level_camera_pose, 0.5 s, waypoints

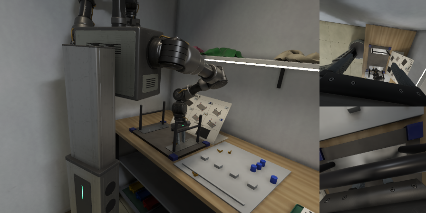R 163 529 1050, 11 99 -13, -77 0 -63, 36. L -201 -70 1340, 0 100 0, 83 0 55, 110. Base. Camera 573, 2 29 96, 100 -6 0
R541632512511599487423500437036 L450482585500600500583500555110 B500500500

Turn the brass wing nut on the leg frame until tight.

R532632511511598487423500436036
